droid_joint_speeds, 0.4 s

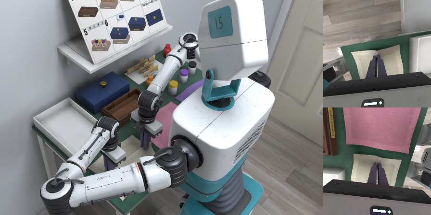R joints 93 7 -105 109 -93 75 16, 320 29 44, 0 0 -100, -100 6 0, 5. L joints 77 59 -91 131 77 -85 -21, 330 216 44, 0 -1 -100, 100 -7 0, 4. Torso joints 328. Base. Camera -265 753 1194, 42 -58 -70, -76 -64 8

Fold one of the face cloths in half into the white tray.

[0.20, 0.04, 0.24, 0.03, 0.28, 0.20, -0.03, 0.97, 0.24, 0.01, 0.22, 0.05, 0.38, -0.25, 0.00, 1.00, 0.000, 0.000, 0.000, 0.000]
